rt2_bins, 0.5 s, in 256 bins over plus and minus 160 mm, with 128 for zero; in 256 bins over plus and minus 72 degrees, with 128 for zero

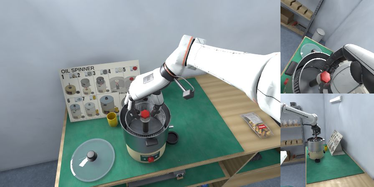R 552 198 266, 2 -1 -100, 9 100 0, 40, tips 21 36 176, 34 96 178, 9 97 178, -14 57 94, -31 55 84. Base. Camera 147 224 789, 70 -2 -71, -7 -100 -4

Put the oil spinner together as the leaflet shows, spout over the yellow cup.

0 129 128 128 128 128 196 181 128 128 128 128 128 128 128 128 128 128 128 128 128 128 128 128 128 128
